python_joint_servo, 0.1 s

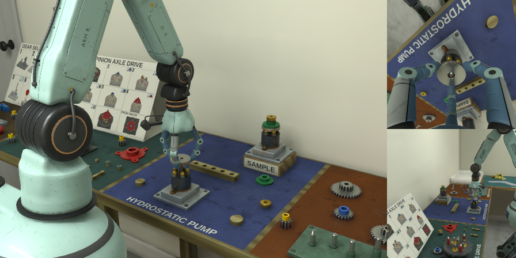R joints 6 13 133 2 26 -33, 333 -35 123, 1 0 -100, 90 43 1, 52, tips 0 -33 147, 29 16 146, -30 18 146. Torso joints 283. Base. Camera -509 -736 657, 73 57 -38, 60 -80 -3
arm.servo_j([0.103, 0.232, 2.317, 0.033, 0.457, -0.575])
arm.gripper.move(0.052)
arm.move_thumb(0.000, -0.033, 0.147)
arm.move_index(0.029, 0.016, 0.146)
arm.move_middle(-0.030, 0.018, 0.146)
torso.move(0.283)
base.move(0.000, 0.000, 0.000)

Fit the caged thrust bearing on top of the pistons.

arm.servo_j([0.102, 0.261, 2.322, 0.034, 0.422, -0.575])
arm.gripper.move(0.037)
arm.move_thumb(0.000, -0.020, 0.143)
arm.move_index(0.012, 0.007, 0.140)
arm.move_middle(-0.014, 0.008, 0.140)
